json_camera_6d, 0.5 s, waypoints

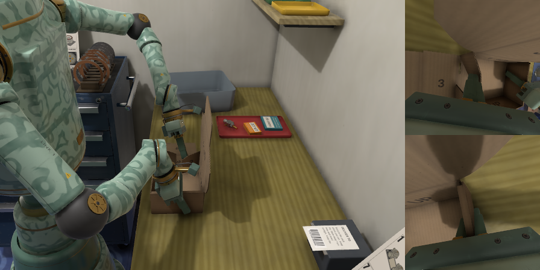R -49 211 967, 37 78 51, 6 52 -85, 9. L -62 67 1114, 28 96 9, -6 11 -99, 0. Base. Camera 1507, 3 -85 -52
{"right": {"position": [-0.049, 0.211, 0.967], "rotation": [0.925, -0.348, -0.151, 0.058, 0.524, -0.850], "gripper": 0.009}, "left": {"position": [-0.062, 0.067, 1.114], "rotation": [0.959, -0.268, -0.090, -0.062, 0.110, -0.992], "gripper": 0.000}, "base": [0.000, 0.000, 0.000]}

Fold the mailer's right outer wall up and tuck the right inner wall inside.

{"right": {"position": [-0.048, 0.217, 0.969], "rotation": [0.918, -0.365, -0.157, 0.063, 0.523, -0.850], "gripper": 0.000}, "left": {"position": [-0.131, 0.010, 1.185], "rotation": [0.968, -0.238, -0.079, -0.060, 0.088, -0.994], "gripper": 0.000}, "base": [0.000, 0.000, 0.000]}
